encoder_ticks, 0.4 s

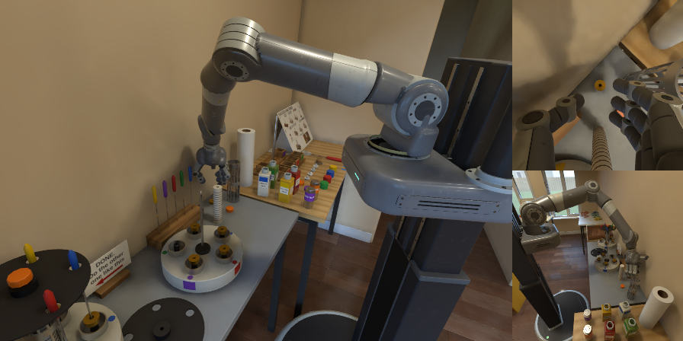R joints -7 73 -48 94 63 34 79, 590 -358 140, 10 -33 -94, -95 -32 1, 42, tips 0 -33 176, 30 32 178, 0 32 178, -30 31 178. Torso joints 933. Base. Camera 369 643 677, 3 -90 -44, -100 -6 5
1971,2877,1498,3118,2764,2432,2941,42,0,-33,176,30,32,178,0,32,178,-30,31,178,933,0,0,2048

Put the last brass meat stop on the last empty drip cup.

1997,2949,1543,3074,2850,2371,2921,43,0,-33,176,30,32,178,0,32,178,-30,31,178,933,0,0,2048
